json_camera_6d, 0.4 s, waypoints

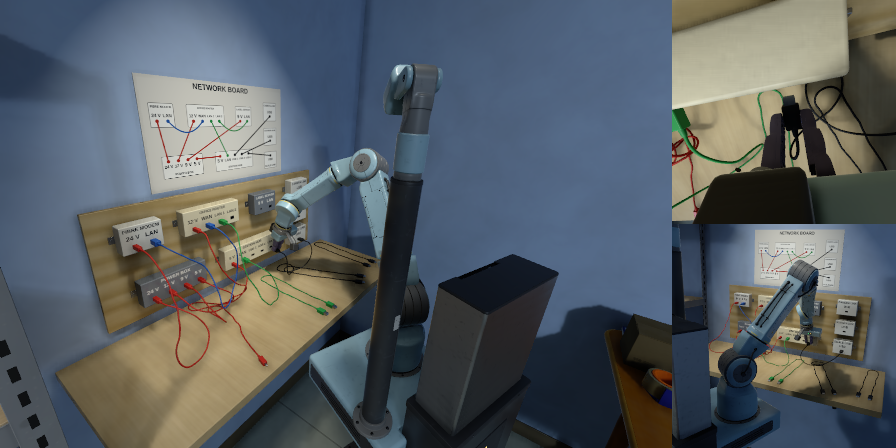R -236 91 1181, -37 77 52, 56 -26 79, 16. Base. Camera 1496, 6 -93 -36
{"arm": {"position": [-0.236, 0.091, 1.181], "rotation": [-0.744, -0.578, 0.336, 0.557, -0.259, 0.789], "gripper": 0.016}, "base": [0.000, 0.000, 0.000]}

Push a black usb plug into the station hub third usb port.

{"arm": {"position": [-0.237, 0.087, 1.187], "rotation": [-0.766, -0.528, 0.367, 0.558, -0.262, 0.787], "gripper": 0.000}, "base": [0.000, 0.000, 0.000]}
